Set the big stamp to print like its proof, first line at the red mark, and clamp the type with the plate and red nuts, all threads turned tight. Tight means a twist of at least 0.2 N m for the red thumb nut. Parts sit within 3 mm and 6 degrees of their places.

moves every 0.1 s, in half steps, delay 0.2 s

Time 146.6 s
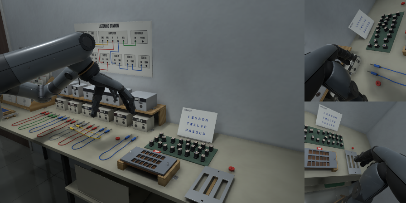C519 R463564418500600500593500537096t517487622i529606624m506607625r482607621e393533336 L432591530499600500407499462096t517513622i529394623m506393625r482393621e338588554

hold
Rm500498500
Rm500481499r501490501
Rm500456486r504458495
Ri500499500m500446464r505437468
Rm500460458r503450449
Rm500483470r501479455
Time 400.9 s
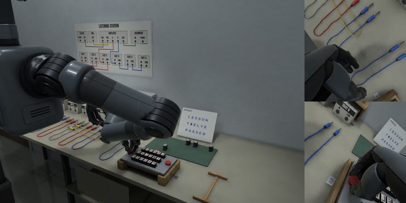C519 R470637480500600500556500583016t510528623i525560625m506562624r487542557e501558386 L433611514561571464561429464046t517484624i526421625m506422624r485421621e340596500

R502500499499540498500t514530489
R502500499499544498500
R503500497500542500500
R503500497500534500500t505528489e488524520
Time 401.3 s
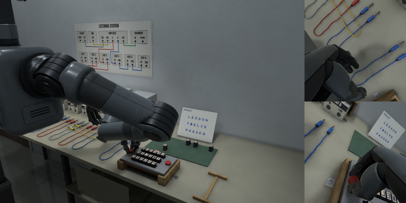C519 R470637480500600500572500569015t518529623i525559625m506562624r486542557e499565389 L433611514561571464561429464046t517484624i526421625m506422624r485421621e340596500

R501500497499520498500
hold
R503500497498502501500
hold
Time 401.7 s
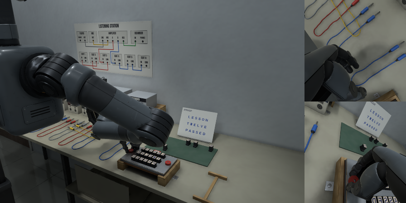C519 R470637480500600500584499554015t518529623i525559625m506562624r486542557e497568392 L433611514561571464561429464046t517484624i526421625m506422624r485421621e340596500

R503500497500502500500
hold
hold
R503500497500514500500
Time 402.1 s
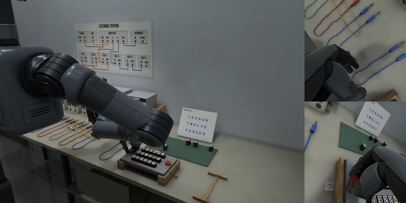C519 R470637480500600500585500553015t518529623i525559625m506562624r486542557e497568392 L432611514561571464561429464046t517484624i526421625m506422624r485421621e340596500

R502500495500528500500
R502500495498538501500
R502500495498544501500t505528489
R502500495499542498500e480528525
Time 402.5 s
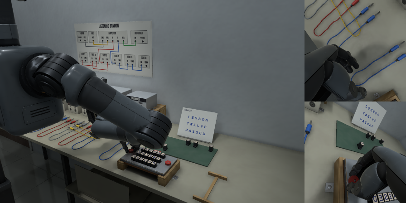C519 R470637480500600501591500542015t517529623i525559625m506562624r486542557e495573394 L433611514561571464561429464046t517484624i526421625m506422624r485421621e340596500

R502500493499536498500
R503500492498522501500
hold
hold
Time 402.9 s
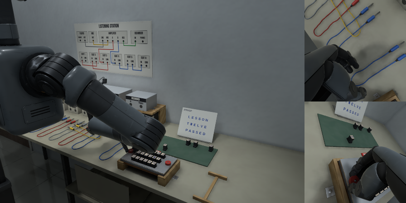C519 R470637480500600501599500516015t514529623i525559625m506563625r486542557e491577398 L433611514561571463561429464046t517484624i526421625m506422624r485421621e340596500

hold
Rt510528489
hold
hold
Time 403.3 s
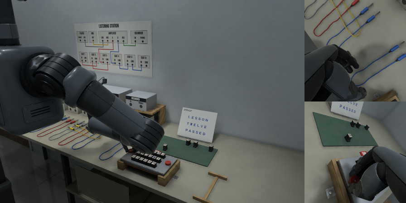C519 R470637480500600500599500515015t514529623i525558625m506563625r486542557e491578399 L432611514561571463561429464046t517484624i526421625m506422624r485421621e340596500

R503500490500516500500
R503500490500530500500
R501500491497540499500
R500500489497544499500e474526523
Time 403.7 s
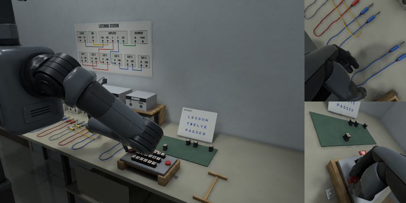C519 R470637480500600501600500505015t514529623i525558625m506563625r486542557e489580400 L433611514561571463561429464046t517484624i526421625m506422624r485421621e340596500

R500500489498542501500e494502530
R499502487498536501500t504527490e528462545
R499500485498522501500t499525490i499486494m500484493e531458535
R498500484e516480513
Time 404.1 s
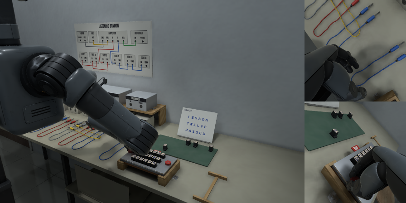C519 R471637481500600501597500476011t520532622i524556624m506563625r486542557e488579407 L433611514561571463561429464046t517484624i526421625m506422624r485421621e340596500

hold
hold
R497500486t501520493i499491496m500487495
R498500488t500507498i500497499m500496499
R498492488t500499500i500501500m500501500
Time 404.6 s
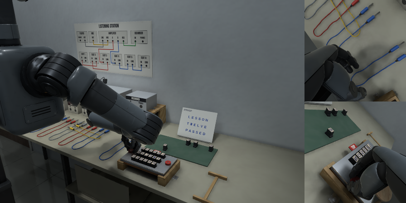C519 R471637481501600501596500473011t519532623i524555624m506563625r486542557e490577410 L433611514561571463561429464046t517484624i526421625m506422624r485421621e340596500

R498484488498496501500m500500499e511484500
R498484490498474501500m500500499e525468493
R497490493500448500500t500500499i500499499m500501500e533458481
R497496499500428500500t500496500i500504500m500505501e540448470
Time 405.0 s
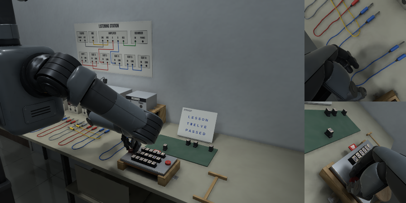C519 R471635480501600500597499476016t519529623i525558625m506564624r486542557e493573409 L433611514561571463561429464046t517484624i526421625m506422624r485421621e340596500

R499498503500416500500t499491500i501516500m500509500r500499505 L498500501
R499500503501410502500t498493501i501514501m500506500r500498506
R498500501501408502500r500498507e532432449
R498500501500410500500i500502500r500499505
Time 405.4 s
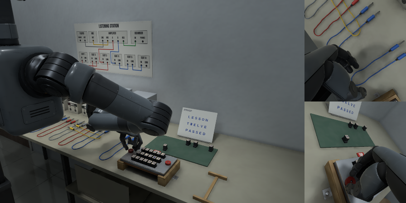C519 R471634480501600500595499530028t518524623i525567624m506571625r487541560e501562401 L433611514561571463561429464046t517484624i526421625m506422624r485421621e340596500

R498500501500410500500
R497502499501410502500r500500502e514436454
R499506498501412502500 L502500499
R500510500501420502500
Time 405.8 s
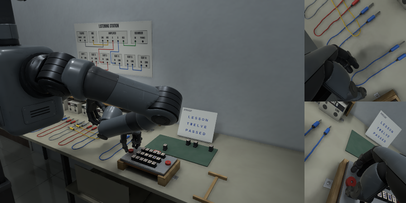C519 R470634480501600499556500583034t517522623i526571625m506572625r487540566e505548391 L432611514561571464561429464046t517484624i526421625m506422624r485421621e340596500

R500512500501434502500
R500508500501462502500
hold
hold
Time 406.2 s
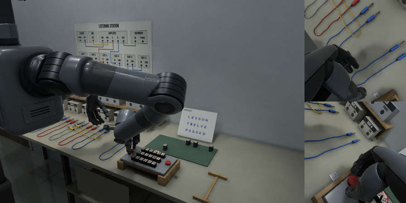C519 R470637480501600500506500600034t517522623i526571625m506572625r487540566e506541389 L433611513561571464561429464046t517484624i526421625m506422624r485421621e340596500

hold
hold
Rt500503500i500498500m500497500
Rt500505500i500495500m500495500
R500500500m500494500
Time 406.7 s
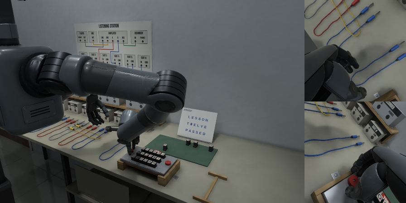C519 R470637480500600500504500600032t517522623i526571625m506571625r487540566e506541389 L433611513561571464561429464046t517484624i526421625m506422624r485421621e340596500

Rt500504500i500495500m500494500
Rt500499500i500495500m500494500
Ri500495500m500494500
Ri500495500m500494500
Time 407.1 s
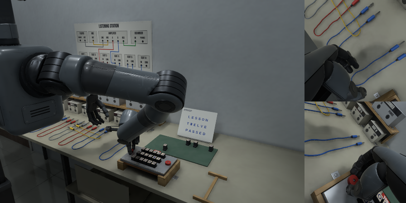C519 R470637480500600500504500600022t517526624i525564625m506564625r487540566e506541389 L433611513561571464561429464046t517484624i526421625m506422624r485421621e340596500

Rt500502500i500499500m500499499
Rt501514497i500495498m500495497r500500499
Rt502525492i499489495m500490494r500500497
R500500500500502500500t503531488i499485494m500485493
R500500500500518500500i499484494r500500497e500506504
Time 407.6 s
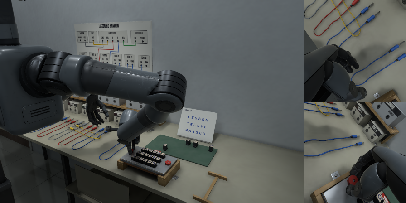C519 R470637480500600500504500600018t517527623i525562624m506560624r487540566e506541389 L433611514561571464561429464046t517484624i526421625m506422624r485421621e340596500

R500498500500536500500t504529489m500485493r500500497
R501498502500550500500t505529489r500500497
R501500502500556500500t507529489r500500497
R502500499500554500500 L500500500
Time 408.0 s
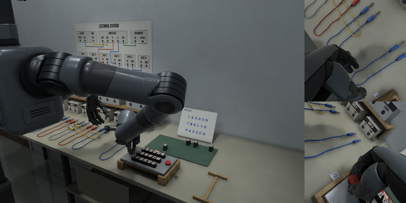C519 R470637480500600500521500598016t513528623i525561624m506560624r487540562e506545389 L433611514561571464561429464046t517484624i526421625m506422624r485421621e340596500

R504498499500546500500t511530489m500483492r500501497e494528517
R504500499499528498500i499488495m500482491
hold
Ri499491496r500501499
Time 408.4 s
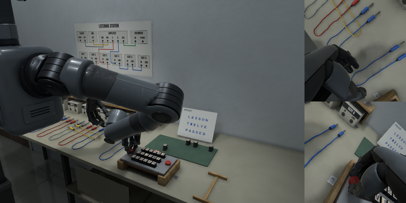C519 R470637480499600500554500584015t514528623i524557623m506562625r487541558e505551392 L432611514561570464561429464046t517484624i526421625m506422624r485421621e340596500

hold
R505500496500504500500
R505500496500514500500
R507500495500528500500
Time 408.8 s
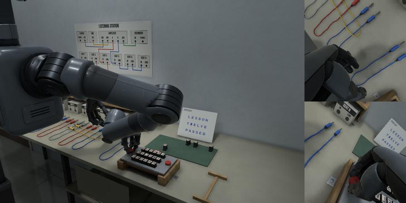C519 R470637480500600500556500583015t515528623i524557623m506562625r487542557e504551392 L432611514561571464561429464046t517484624i526421625m506422624r485421621e340596500

R507500495500538500500t509531488i499491497r500501499
R507500495499544498500e492526523
R507500495497542499500e492524524
R507500495498536501500e492522518
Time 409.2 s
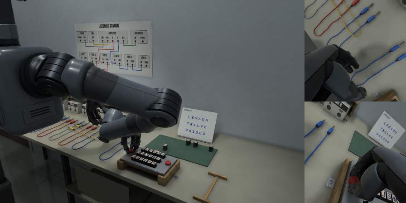C519 R470637480500600501572500570015t514528623i525559624m506562625r486542556e503556395 L432611514561571464561429464046t517484624i526421625m506422624r485421621e340596500

R506500493500522500500
R506500493499510498500t513531488i499489496
hold
hold
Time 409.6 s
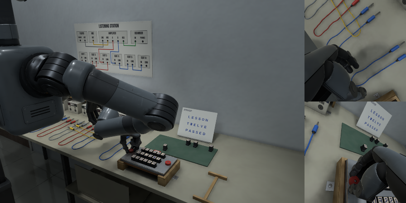C519 R470637480500600501584500554015t512528623i525558624m506562625r486543556e502560398 L432611514561571463561429464046t517484624i526421625m506422624r485421621e340596500

Rt511523493i499492497m500486494
R505498496t504508498i500497499m500495498
R505492496t499500500i500501500m500501500
R505482496m500500499
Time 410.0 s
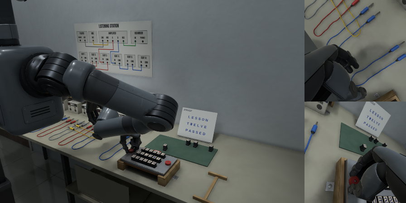C519 R470637480500600500584500554016t512528623i525558624m506562625r486543556e502560398 L432611514561571463561429464046t517484624i526421625m506422624r485421621e340596500

R505470496t500500499i500501500m500500499
R503462497
R510452494t502495500i501507500m500506500r500498504
R525442486500498500500t503490501i501513501m500511500r500499505e515450473
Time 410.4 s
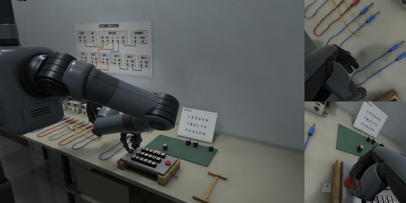C519 R471631479500600500585500553018t512527622i525560624m506563624r486543556e503557397 L433611513561571463560429464046t517484624i526421625m506422624r485421621e340596500

R548454473500494500500t504488501i502516501m500514500r500500506 L498500501
R568472459498490501500t503492500i501512500r500499506
R581484450498490501500t502496500r500499505
R590484444500490500500i500502500 L502498499
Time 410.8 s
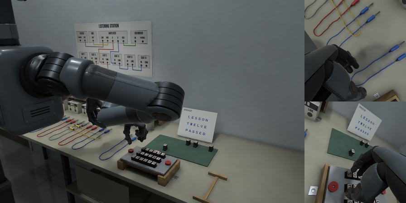C519 R481622474500600500583500556044t516516623i526576625m506577624r487541563e505545386 L432611514561571463561429464046t517484624i526421625m506422624r485421621e340596500

R592484443500490500500r500500502
R591484446500492500500
R591484446500492500500
R591484446500490500500
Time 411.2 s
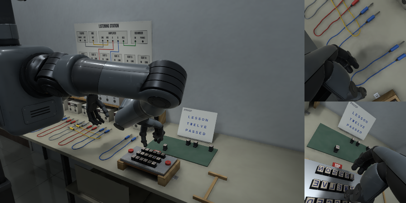C519 R500618462500600500578500562047t517515623i526578625m506579624r487541567e501528369 L433611514561571463561429464046t517484624i526421625m506422624r485421621e340596500

R593484445500490500500
R591486446500490500500
R587486447500490500500
R582484451500492500500
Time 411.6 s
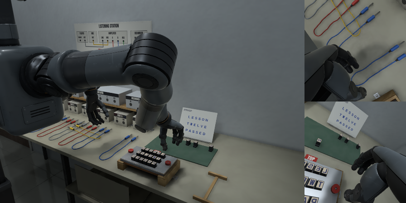C519 R520615450500600499574500568047t517515623i526578625m506579624r487541567e494516359 L433611514561571464561429464046t517484624i526421625m506422624r485421621e340596500

R563488463502494499500
R539492479
R519496488
hold
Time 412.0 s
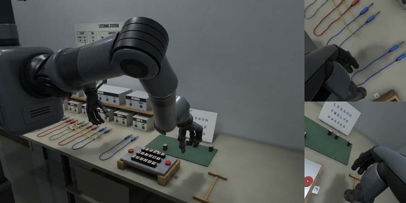C519 R533612442500600500570500571047t517515623i526578625m506579624r487541567e491511356 L433611514561571464561429464046t517484624i526421625m506422624r485421621e340596500

hold
hold
hold
hold
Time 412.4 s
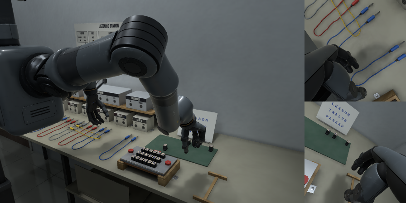C519 R534612441500600500570500571047t517515623i526578625m506579624r487541567e491511356 L433611514561571464561429464046t517484624i526421625m506422624r485421621e340596500

hold
hold
hold
hold
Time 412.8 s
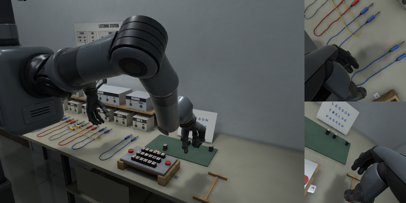C519 R534612441500600500570500571047t517515623i526578625m506579624r487541567e491511356 L433611514561571464561429464046t517484624i526421625m506422624r485421621e340596500

hold
hold
hold
hold
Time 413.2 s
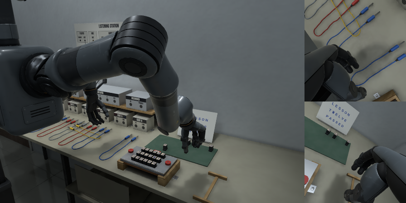C519 R534612441500600500570500571047t517515623i526578625m506579624r487541567e491511356 L433611514561571464561429464046t517484624i526421625m506422624r485421621e340596500

done
